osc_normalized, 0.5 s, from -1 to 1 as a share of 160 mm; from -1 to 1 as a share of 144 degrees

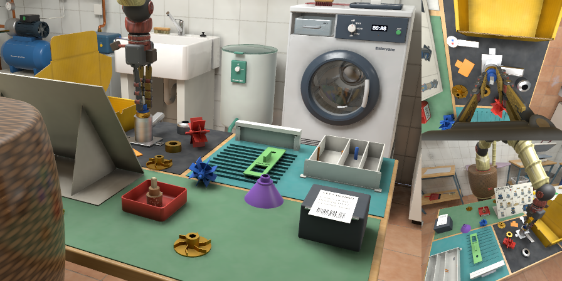R 811 -32 126, 2 0 -100, 99 -10 2, 22. Base. Camera -450 -507 491, 92 19 -34, 21 -98 2

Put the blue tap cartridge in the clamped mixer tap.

[0.001, -0.001, -0.088, 0.000, 0.000, 0.000, 0.99, 0.000, 0.000, 0.000]
